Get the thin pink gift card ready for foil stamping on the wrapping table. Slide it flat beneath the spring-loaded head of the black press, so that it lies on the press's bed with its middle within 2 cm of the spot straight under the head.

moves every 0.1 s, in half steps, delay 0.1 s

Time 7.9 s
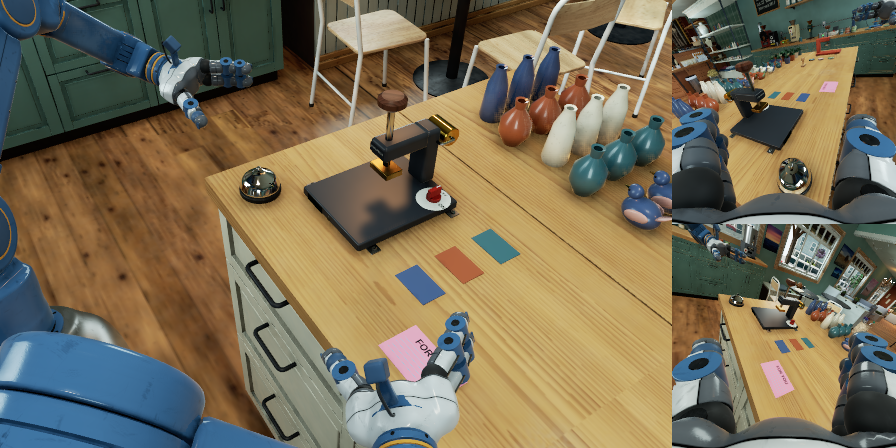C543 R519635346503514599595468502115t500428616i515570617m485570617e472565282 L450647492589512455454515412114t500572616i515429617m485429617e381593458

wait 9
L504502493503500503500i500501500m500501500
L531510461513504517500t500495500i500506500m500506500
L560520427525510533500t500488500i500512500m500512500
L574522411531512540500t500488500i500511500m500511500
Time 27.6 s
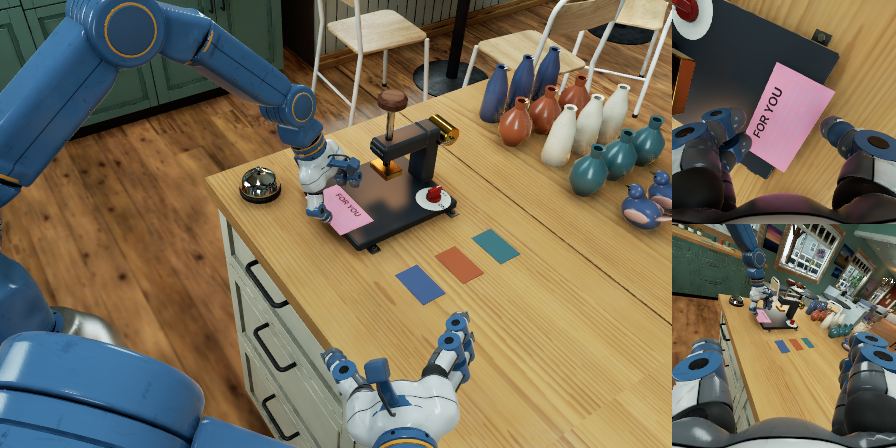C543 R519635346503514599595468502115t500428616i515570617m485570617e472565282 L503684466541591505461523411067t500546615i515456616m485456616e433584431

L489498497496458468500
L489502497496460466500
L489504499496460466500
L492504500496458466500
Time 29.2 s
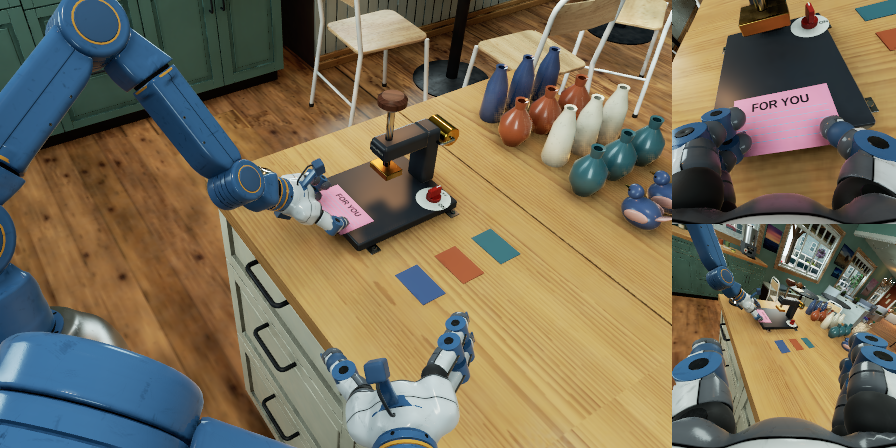C543 R519635346503514599595468502115t500428616i515570617m485570617e472565282 L500689466569557544547512412067t500545614i515456616m486456616e413599455

L535504524m499500500
L547504529
L550504533
L550504533
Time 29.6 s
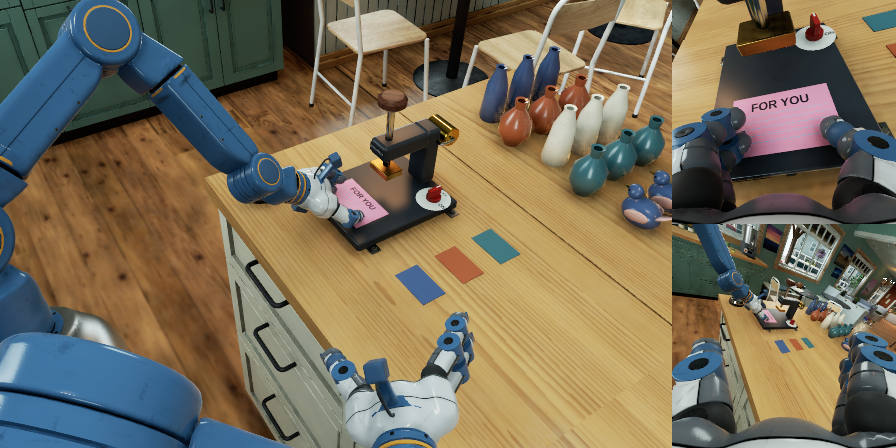C543 R519635346503514599595468502115t500428616i515570617m485570617e472565282 L508689471569557544547512412067t500545614i515456616m486456616e417602454

L550504535m498501500
L550504533
L539504525
L527502516
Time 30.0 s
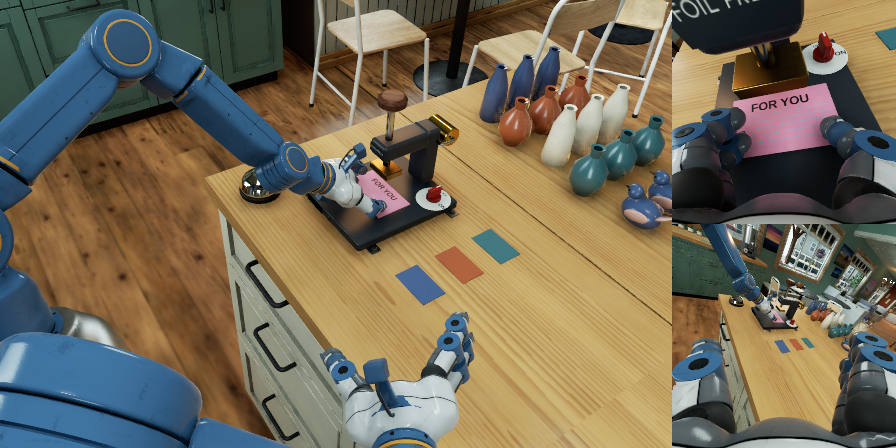C543 R519635346503514599595468502115t500428616i515570617m485570617e472565282 L519689478569557544547512412067t500545614i515456616m486456615e424605452

L513502509t500501499
hold
Lm498501501
Lm497501501
Lt500500501
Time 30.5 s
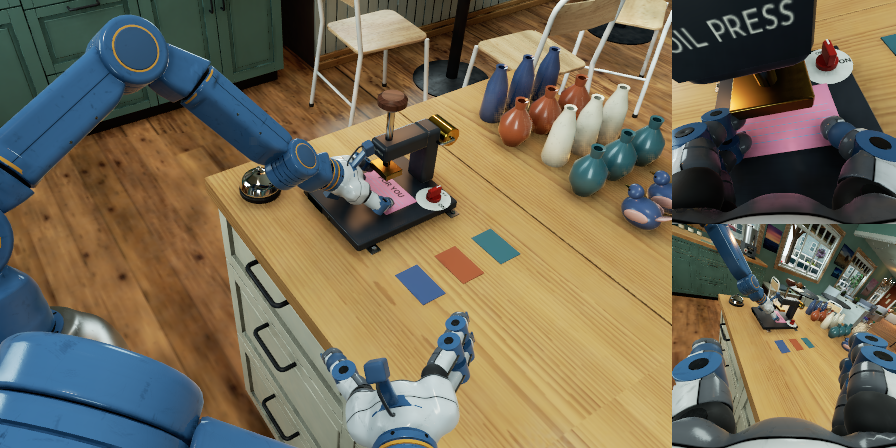C543 R519635346503514599595468502115t500428616i515570617m485570617e472565282 L521689480569557544547512412068t500546614i515456616m485456616e427606451

L500496500
L498488499m497500500
L480476486
L461466475m501500500
L448460466
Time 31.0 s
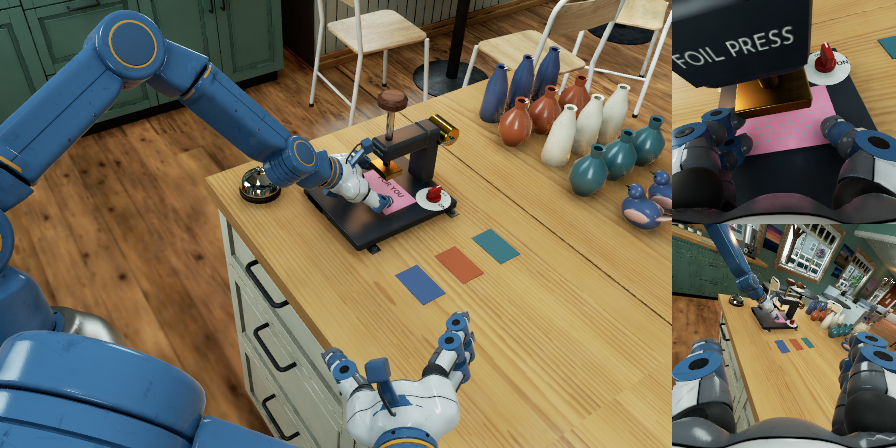C543 R519635346503514599595468502115t500428616i515570617m485570617e472565282 L520687479569558544546512412067t500546615i515456616m483456616e425603451

L441456461
L438454460
L436452459e448444491
L433450457
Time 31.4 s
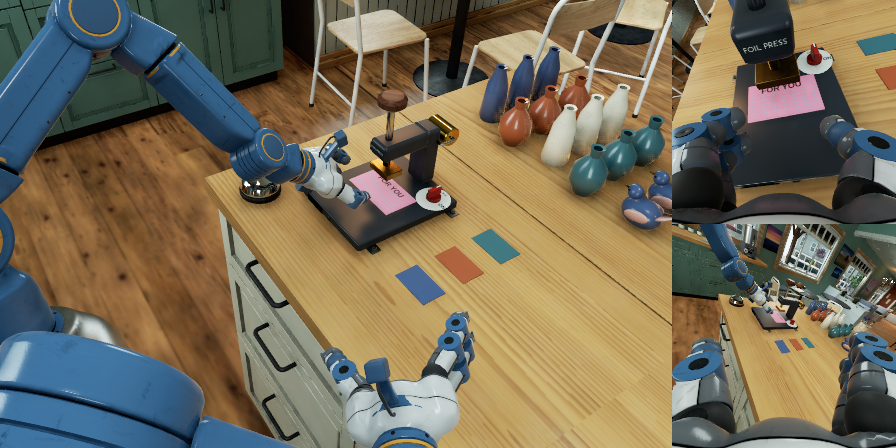C543 R519635346503514599595468502115t500428616i515570617m485570617e472565282 L507677471569557544546512412067t500546615i515456616m484456616e415591450

L438454460
L463472476
L488492493
hold
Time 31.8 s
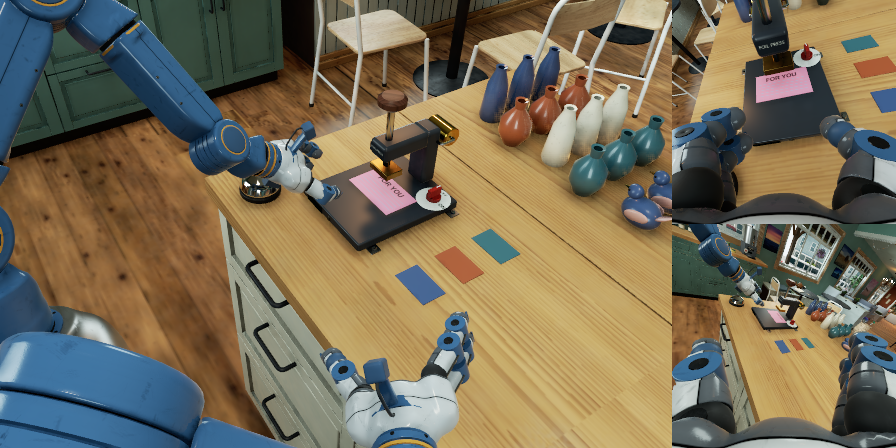C543 R519635346503514599595468502115t500428616i515570617m485570617e472565282 L495668463569557544546512412067t500546615i515456616m484456616e405581446

hold
L500498500
hold
hold
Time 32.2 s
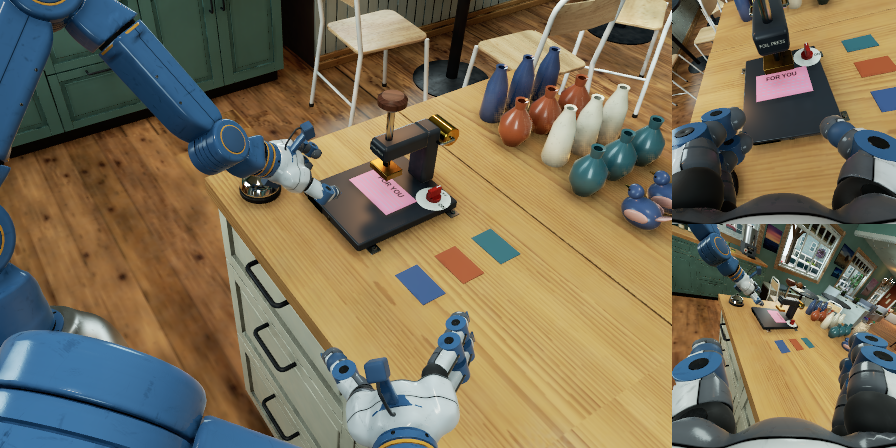C543 R519635346503514599595468502115t500428616i515570617m485570617e472565282 L495669463569558544546512412067t500546615i515456616m484456616e405581446

hold
hold
hold
hold
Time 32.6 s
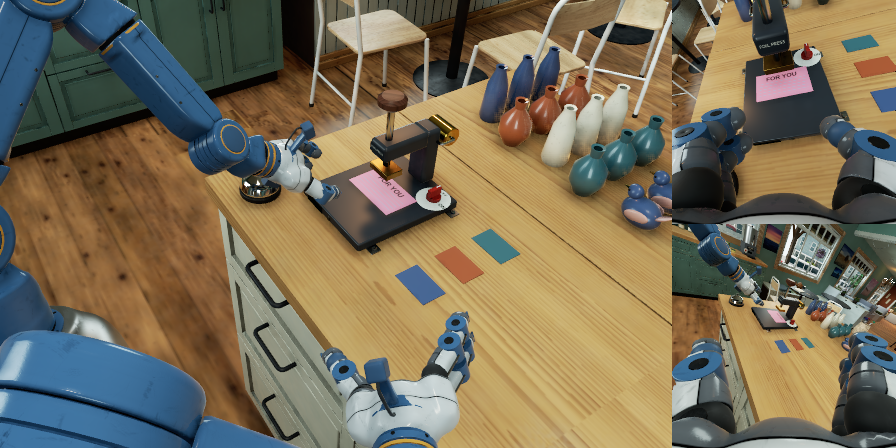C543 R519635346503514599595468502115t500428616i515570617m485570617e472565282 L495669463569558544546512412067t500546615i515456616m484456616e405581446

hold
hold
hold
hold
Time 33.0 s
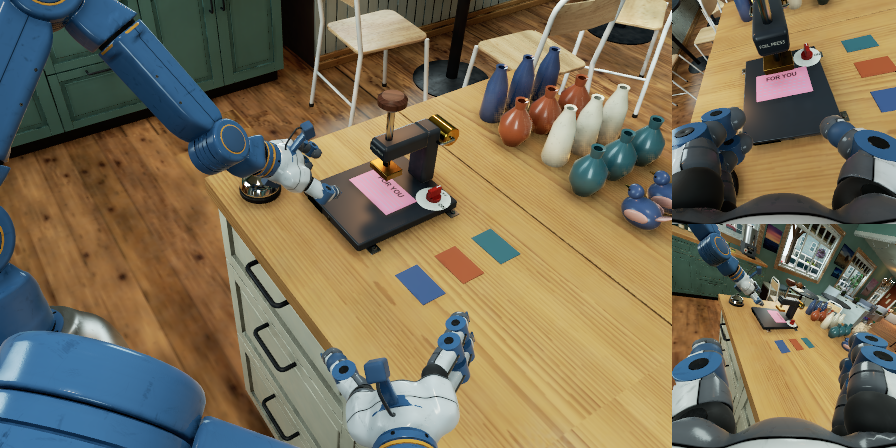C543 R519635346503514599595468502115t500428616i515570617m485570617e472565282 L495669463569558544546512412067t500546615i515456616m484456616e405581446

hold
hold
hold
hold
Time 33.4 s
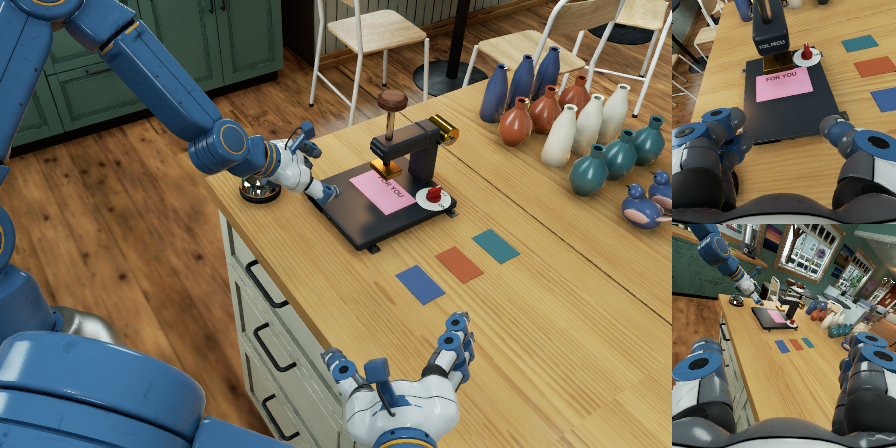C543 R519635346503514599595468502115t500428616i515570617m485570617e472565282 L495669463569558544546512412067t500546615i515456616m484456616e405581446

done
